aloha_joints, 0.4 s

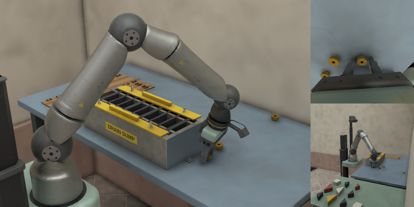R joints 36 31 5 103 9 57 -142, 461 -213 10, -7 25 -97, -97 -26 0, 42. Torso joints 396. Base. Camera -528 -1011 777, 63 65 -42, 72 -70 -2
[0.624, 0.536, 0.092, 1.802, 0.159, 1.000, -2.474, 0.39, 0.396, 0.000, 0.000, 0.000]

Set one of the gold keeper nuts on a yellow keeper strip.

[0.624, 0.530, 0.092, 1.801, 0.159, 1.007, -2.473, 0.17, 0.396, 0.000, 0.000, 0.000]
